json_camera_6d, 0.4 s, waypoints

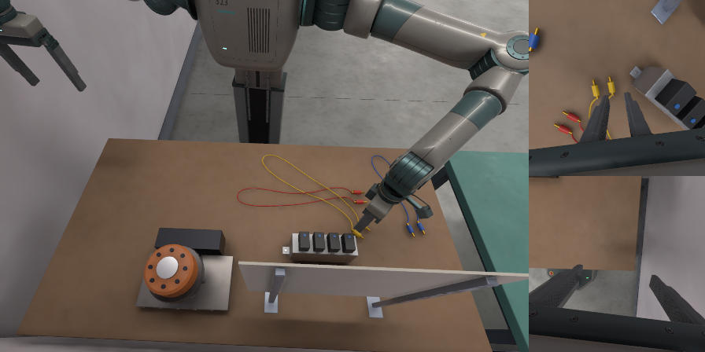R -562 -253 675, 0 52 85, -99 -14 8, 128. L 302 148 773, -12 61 79, -68 53 -51, 28. Base. Camera 817, 1 -52 -85
{"right": {"position": [-0.562, -0.253, 0.675], "rotation": [-0.156, 0.843, -0.515, -0.988, -0.136, 0.078], "gripper": 0.128}, "left": {"position": [0.302, 0.148, 0.773], "rotation": [0.723, 0.594, -0.353, -0.681, 0.528, -0.508], "gripper": 0.028}, "base": [0.000, 0.000, 0.000]}

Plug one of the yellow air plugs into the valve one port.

{"right": {"position": [-0.562, -0.253, 0.675], "rotation": [-0.156, 0.843, -0.515, -0.988, -0.136, 0.077], "gripper": 0.128}, "left": {"position": [0.306, 0.184, 0.830], "rotation": [0.734, 0.582, -0.350, -0.670, 0.538, -0.512], "gripper": 0.028}, "base": [0.000, 0.000, 0.000]}
